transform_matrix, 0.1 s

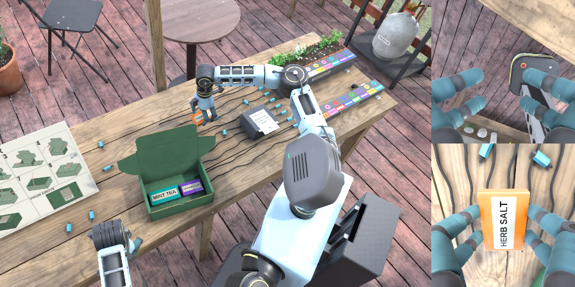R 542 -312 102, 0 0 -100, -92 40 0, 50, tips 19 -32 131, 19 34 131, -19 34 131, -19 -32 131. L 417 314 150, 0 1 -100, 7 -100 -1, 39, tips 18 27 112, 19 -28 112, -19 -28 112, -19 27 112. Base. Camera 104 442 1171, 25 -51 -82, -85 -52 7
right matrix: -0.400 -0.917 0.005 0.542 -0.917 0.400 0.003 -0.312 -0.005 -0.003 -1.000 0.102; gripper: 0.050; thumb: 0.019 -0.032 0.131; index: 0.019 0.034 0.131; middle: -0.019 0.034 0.131; ring: -0.019 -0.032 0.131
left matrix: 0.998 0.066 -0.001 0.417 0.066 -0.998 0.010 0.314 0.000 -0.010 -1.000 0.150; gripper: 0.039; thumb: 0.018 0.027 0.112; index: 0.019 -0.028 0.112; middle: -0.019 -0.028 0.112; ring: -0.019 0.027 0.112
base: 0.000 0.000 0.000

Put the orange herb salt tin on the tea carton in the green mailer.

right matrix: -0.400 -0.917 0.004 0.542 -0.917 0.400 0.004 -0.312 -0.005 -0.002 -1.000 0.102; gripper: 0.035; thumb: 0.019 -0.023 0.129; index: 0.019 0.020 0.129; middle: -0.019 0.020 0.128; ring: -0.019 -0.019 0.129
left matrix: 0.998 0.065 -0.002 0.417 0.065 -0.998 0.011 0.314 -0.001 -0.011 -1.000 0.150; thumb: 0.018 0.028 0.112
base: -0.008 0.048 -0.097
